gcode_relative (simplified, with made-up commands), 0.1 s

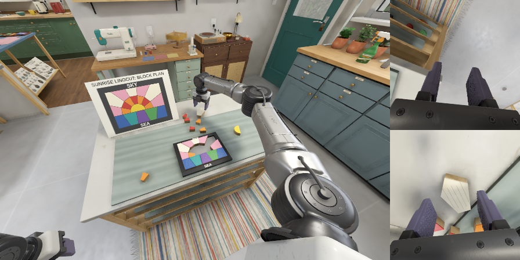R 510 -688 804, 0 0 -100, -100 -2 0, 66. L 520 132 821, 0 1 -100, 35 94 1, 42. Base. Head -60 47. Camera 200 -69 1322, 34 -59 -74, -87 -50 0

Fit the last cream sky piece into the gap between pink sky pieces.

T1 G91 G1 X0.3 Y0.4 Z-3.1
